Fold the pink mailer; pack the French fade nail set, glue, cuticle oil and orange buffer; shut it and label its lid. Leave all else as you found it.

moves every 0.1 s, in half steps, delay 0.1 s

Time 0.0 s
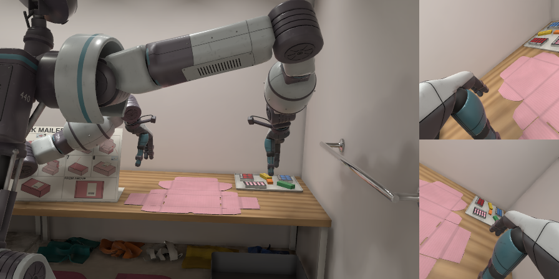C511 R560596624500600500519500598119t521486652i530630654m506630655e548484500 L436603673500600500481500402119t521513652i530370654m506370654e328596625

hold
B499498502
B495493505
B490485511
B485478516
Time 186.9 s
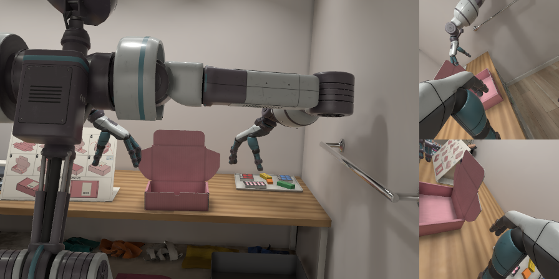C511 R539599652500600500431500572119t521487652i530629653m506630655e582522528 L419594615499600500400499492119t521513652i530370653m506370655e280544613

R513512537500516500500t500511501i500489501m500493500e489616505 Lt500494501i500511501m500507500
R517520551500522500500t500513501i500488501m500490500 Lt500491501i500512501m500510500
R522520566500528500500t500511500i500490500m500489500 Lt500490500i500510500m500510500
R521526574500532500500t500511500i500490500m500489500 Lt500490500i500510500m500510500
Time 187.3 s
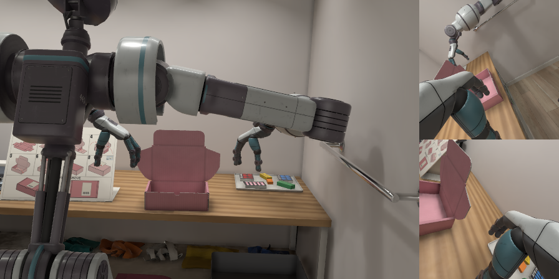C511 R542602660500600500440500580100t522499653i530617655m506622655e580539530 L420593615499600500400499492104t522505653i530383655m506378654e280544613

R522526578502534499500t500505500i500496500m500490500 Lt500489500i500511500m500511500
R523526580501536497500t500504500i500496500m500495500 Lt500489500i500511500m500511500
R524526579501536497500i500497500m500495500 Lt500489500i500511500m500511500
R524526579502534499500t500506500i500496500m500499500 Lt500489500i500510500m500511500
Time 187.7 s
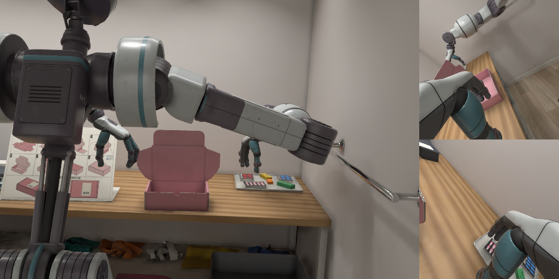C511 R547607677499600499462501593083t522507653i530609655m506611655e575555540 L419593615499600500400499492077t522492653i529397655m506392654e280544613

R524526579502534499500t499500500i500499500 Lt500490500i500505500m500511500
R522526575502532499500t500501500i500499500m500499500 Lt500490500i500505500m500511500
R521522565502528496500t500499500i500501500m500498500 Lt500492500i500505500m500505500
R515516547502522496500 Lt500498500m500503500
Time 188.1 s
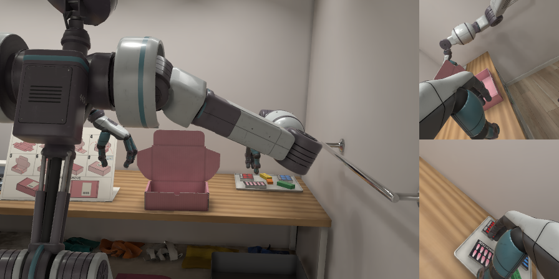C511 R552613693498600499485501599078t521510653i530607655m506609655e567566553 L419594615499600500400499492053t521479653i529405655m506406655e280544613

R507508524t500499500 Lt500502500i501500500
Rm500499500 Lt500496499i500503499m500503499
Lt499500500i500501500m500501500
Lt500498500
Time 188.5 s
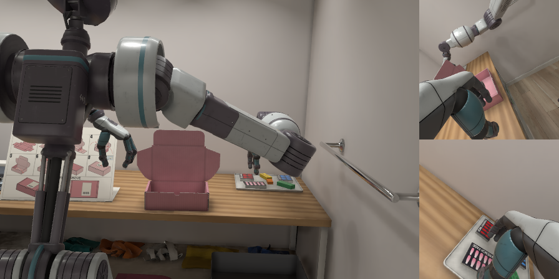C511 R553614697500600500492500600078t521509653i530608655m506608655e564569559 L419593615499600500400499492047t521476653i530409654m506409654e280544613

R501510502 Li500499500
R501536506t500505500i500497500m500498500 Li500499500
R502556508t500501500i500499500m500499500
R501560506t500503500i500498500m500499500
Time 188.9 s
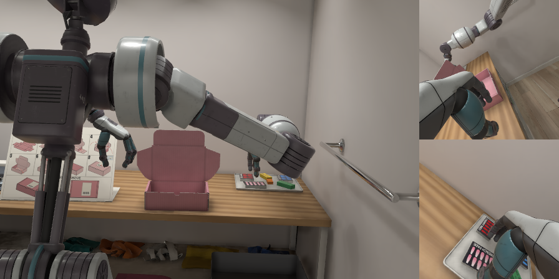C511 R553619698500600500492500600075t522511653i530606655m506606655e564570559 L419593615499600500400499492047t521476653i530409654m506408654e280544613

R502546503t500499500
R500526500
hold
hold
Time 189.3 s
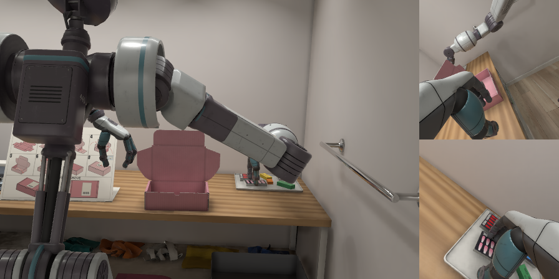C511 R554627699500600500492500600075t522511653i530605655m506606655e561574559 L419594615499600500400499492047t521476653i530408654m506408654e280544613

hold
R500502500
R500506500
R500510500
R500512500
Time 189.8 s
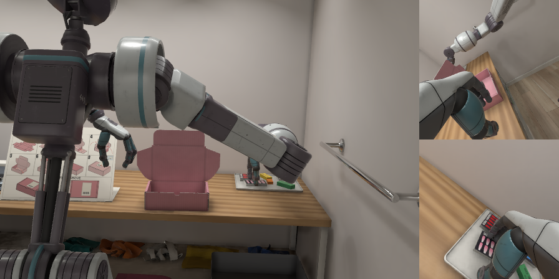C511 R554627699500600500492500600075t521511653i530605655m506606655e561574559 L419594615499600500400499492047t521476653i530408654m506408654e280544613

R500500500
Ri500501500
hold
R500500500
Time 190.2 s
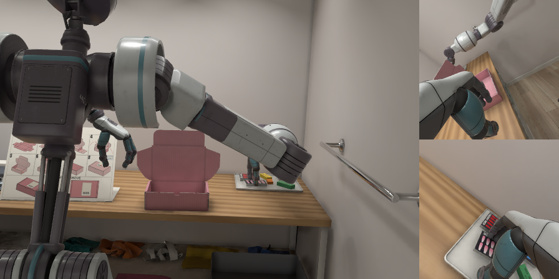C511 R554627698500600500492500600075t521511653i530605655m506606654e561574559 L419594615499600500400499492047t521476653i530408654m506408654e280544613

hold
hold
R506488506t500498500i500501500m500502500
R513476513
R524478520i500501500
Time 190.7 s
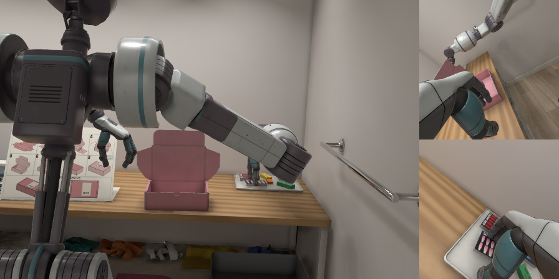C511 R554627699500600500492500600075t521510653i530606655m506606655e561574559 L419594615499600500400499492047t521476653i530408654m506408654e280544613

R530492526
R533498531
R531500528500498500500
R519500516
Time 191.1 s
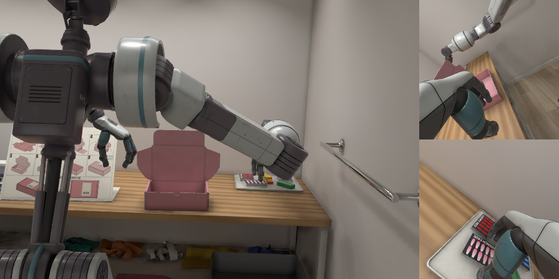C511 R560624704500600500492500600078t521509653i530607655m506608654e559573565 L419593615499600500400499492047t521476653i530408654m506408654e280544613

R508500505500500500500
hold
R499500498
hold
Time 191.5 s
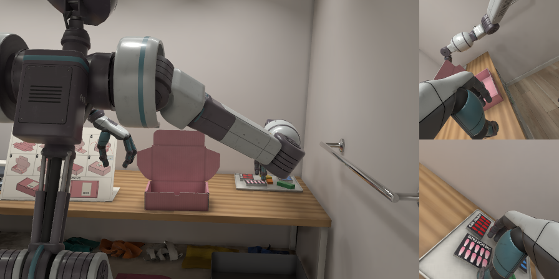C511 R562624706499600500491500600078t521509653i530607655m506608654e558573568 L419593615499600500400499492047t521476653i530408654m506408654e280544613

R500512500
R500522500
R500518500
hold
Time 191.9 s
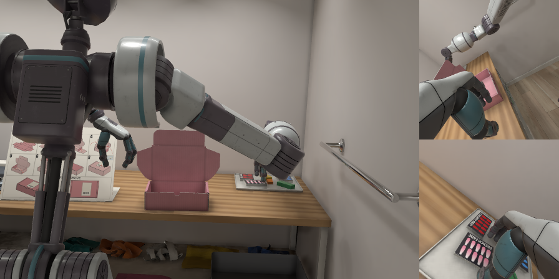C511 R562626706500600500491500600078t521509653i530607655m506608654e558574568 L419594615499600500400499492047t521476653i530408654m506408654e280544613

hold
hold
R500502500
R500506500
R500510500
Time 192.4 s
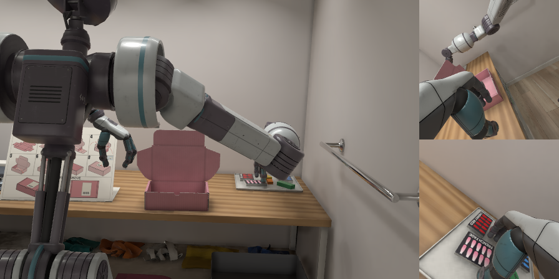C511 R562627706500600500491500600078t521509653i530607655m506608654e558574568 L419593615499600500400499492047t521476653i530408654m506408654e280544613

R500512500
R500512500
R500512500
R500510500
